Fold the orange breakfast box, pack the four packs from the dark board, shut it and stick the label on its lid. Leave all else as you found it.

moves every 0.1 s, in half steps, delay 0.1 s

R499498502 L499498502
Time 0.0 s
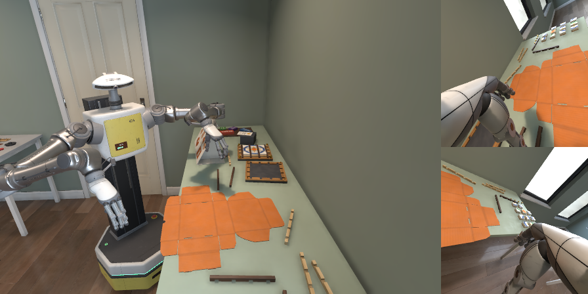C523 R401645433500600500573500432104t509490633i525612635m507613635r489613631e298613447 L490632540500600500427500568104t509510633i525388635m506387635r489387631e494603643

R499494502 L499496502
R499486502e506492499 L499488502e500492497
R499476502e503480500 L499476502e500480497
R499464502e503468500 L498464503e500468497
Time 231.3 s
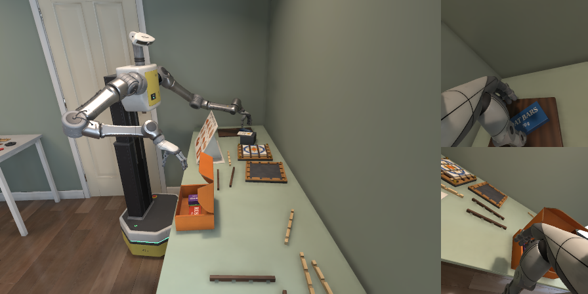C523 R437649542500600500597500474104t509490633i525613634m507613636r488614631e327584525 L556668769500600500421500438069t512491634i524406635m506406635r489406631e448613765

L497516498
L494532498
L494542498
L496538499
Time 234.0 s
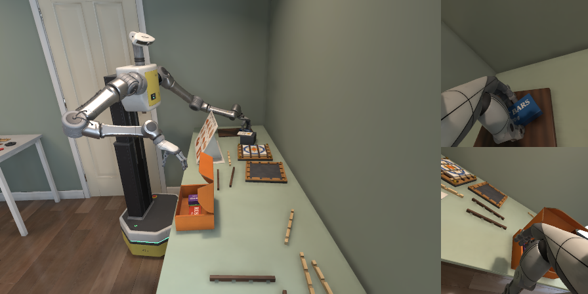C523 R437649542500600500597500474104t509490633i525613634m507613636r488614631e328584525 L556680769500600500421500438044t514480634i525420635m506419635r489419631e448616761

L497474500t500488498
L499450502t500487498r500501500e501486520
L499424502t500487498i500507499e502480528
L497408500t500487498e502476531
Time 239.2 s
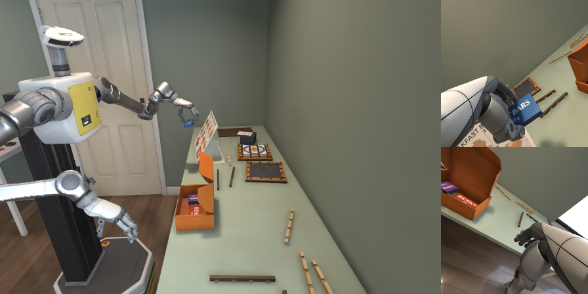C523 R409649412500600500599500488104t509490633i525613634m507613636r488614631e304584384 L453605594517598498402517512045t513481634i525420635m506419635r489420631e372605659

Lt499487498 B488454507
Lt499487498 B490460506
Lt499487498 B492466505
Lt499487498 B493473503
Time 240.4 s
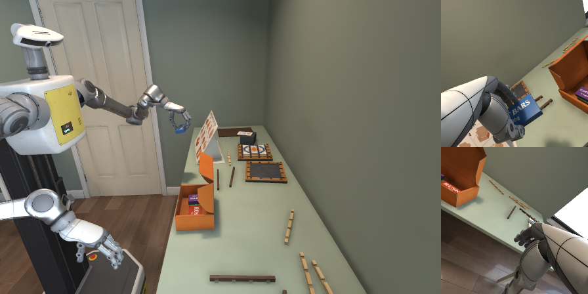C523 R406649389500600500600500491104t509490633i525613634m507613636r488614631e301584355 L446606572517599499402517510045t513481634i525420635m506419635r489420631e361605632

Lt498487498
Lt498487498
Lt498487498
Lt498487498r501503499
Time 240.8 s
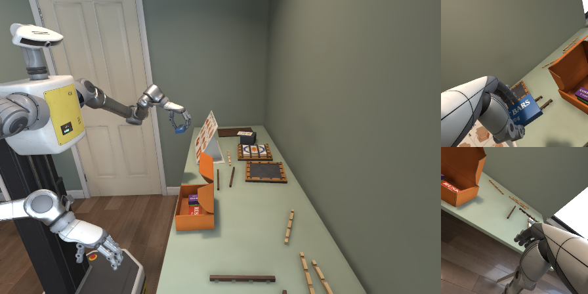C523 R406649389500600500600500491104t509490633i525613634m507613636r488614631e301584355 L446605571517598499402517510045t513481634i525420635m506419635r489420631e361605632

Lt498487498
L498500496t498487498
L498512474t498487498r500502500
L501526450500498503500t498487498
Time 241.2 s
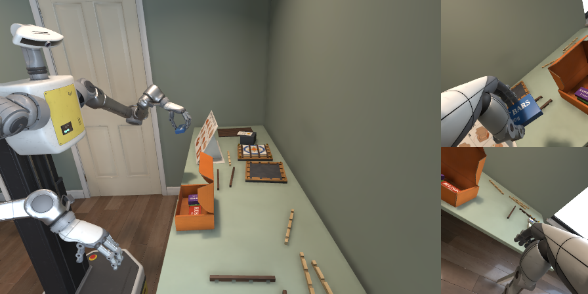C523 R406649389500600500600500491104t509490633i525613634m507613636r488614631e301584355 L446606570517598499402517509045t513481634i525420635m506420635r490420631e362606631

L503542419501496506500t498487498
L507552397501496506500t498487498
L506560384500496507500t498487498
L506560381498494506500t498487498
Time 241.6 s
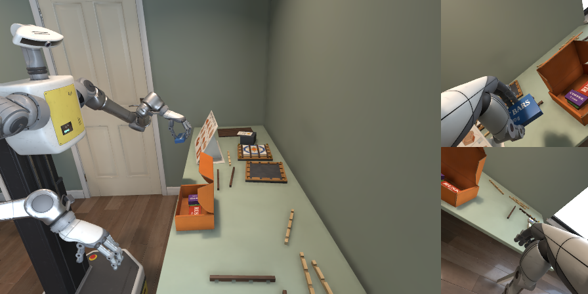C523 R406649389500600500600500491104t509490633i525613634m507613636r488614631e301584355 L447617550513599500401513507045t513481634i525420635m506420635r489420631e372615616

L504560383498494506500t498487498
L506560384499496504500t498487498
L506560384501496506500t498487498e533528405
L506560384499496504500t498487498e530522406
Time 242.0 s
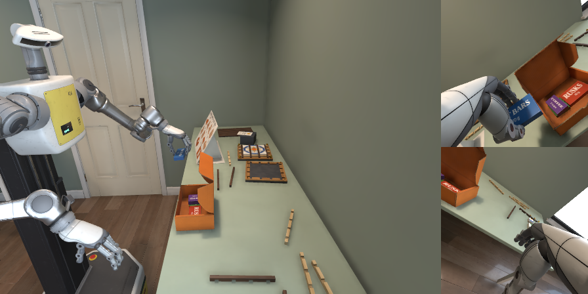C523 R406649389500600500600500491104t509490633i525613634m507613636r488614631e301584355 L448628529509600500400509503045t513481634i525420635m506420635r489420631e378621600

L506560384498496506500t498487498e525520402
L505560386498494506500t498487498e519518401
L505560386498494506500t498487498e517512399
L508560388499496504500t498487498e513506402
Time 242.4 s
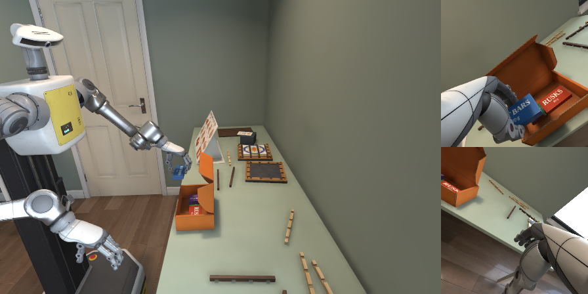C523 R406649389500600500600500491104t509490633i525613634m507613636r488614631e301584355 L450643502504600500400504499045t513481634i525420635m506420635r489420631e385626575

L514558394499496504500t498487498e513500406
L523554409498496503500t498487498e514492414
L541544438498496503500t498487498
L559536466t498487498
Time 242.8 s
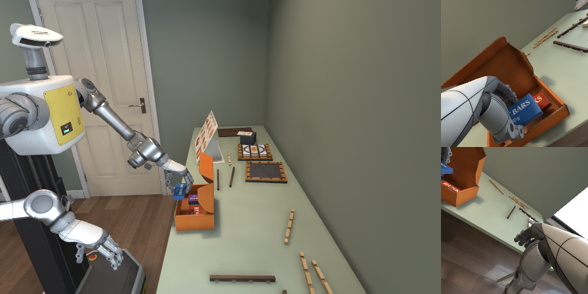C523 R406649389500600500600500491104t509490633i525613634m507613636r488614631e301584355 L453653483501600501400501496045t513481634i525420635m506420635r489420631e387625561

L569532490t498487498
L565536505t498487498
L545550510t498487498
L521562508t498487498
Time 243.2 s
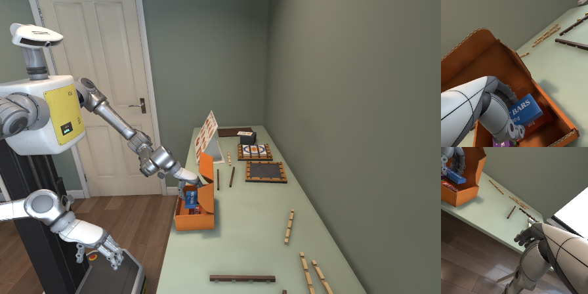C523 R406649389500600500600500491104t509490633i525613634m507613636r488614631e301584355 L467663480500600501400500496045t513481634i525420635m506420635r489420631e391621553

L507566505t498487498e492506497
L501560506t498487498
L498546506t498487498
L498530506t498487498
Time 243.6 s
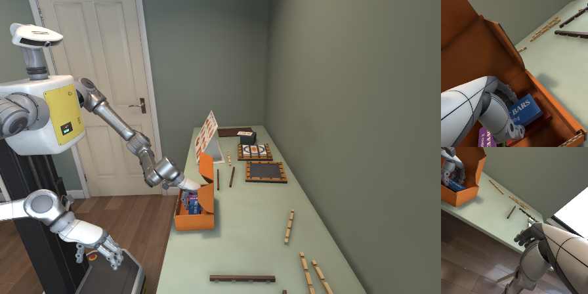C523 R406649389500600500600500491104t509490633i525613634m507613636r488614631e301584355 L468674481500600501400500496045t513481634i525420635m506420635r489420631e390622552

L499512504t498487498
Lt498487498
Lt498487498
Lt498487498
L498500503t499491499i499504500m500502500
Lt500497500i500501500m500501500r500501500
Lt500501500i500499500m500499500r500499500
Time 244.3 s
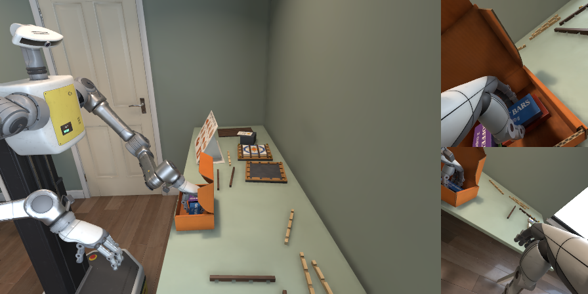C523 R406649389500600500600500491104t509490633i525613634m507613636r488614631e301584355 L468677481500600500400500496046t513482634i525419636m506419635r489419632e389623552

hold
Li500499500m500499500r500499500
Lt500501500i500499500m500499500r500499500
Lt500503500i500497500m500497500r500496500
Lt499504500i500497500m500496500
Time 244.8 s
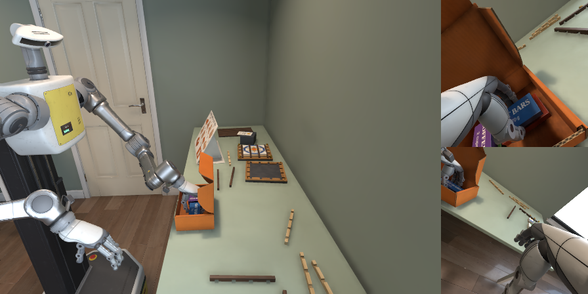C523 R406649389500600500600500491104t509490633i525613634m507613636r488614631e301584355 L468677481500600500400500496050t513484634i525417636m506417635r489417632e389623552

Lt500502500i500497500r500496500
hold
R503498507500498500500 L499492502t500499500
R523498523500492497500 L499476502r499500500
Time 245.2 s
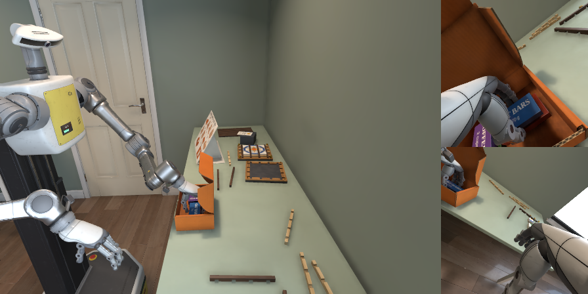C523 R407649389500600500600500491104t509490633i525613634m507613636r488614631e301585355 L468677481500600500400500496055t513486634i525414636m507414636r489413632e389623552

R544498541501488496500 L499456502
R564498555501482496500 L497436500
R573496564500478493500 L493426500
R574496565500478493500 L476432500e510492510
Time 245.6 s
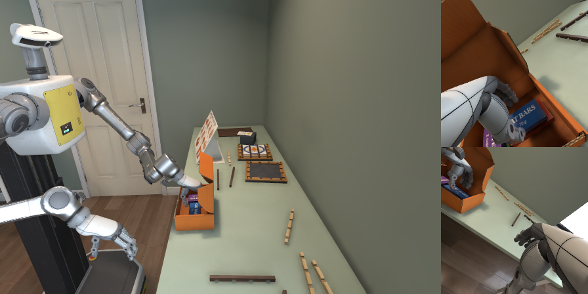C523 R419649399503600500600497503104t509490633i525613634m507613636r488614631e315591355 L468665481501600500400501496055t513485634i525414636m506414636r488413632e390622553

R573496566501478491500 L454444499
R575496568503478492500 L426454501
R573496564502478494500 L409458504
R563496557502482494500 L420450512
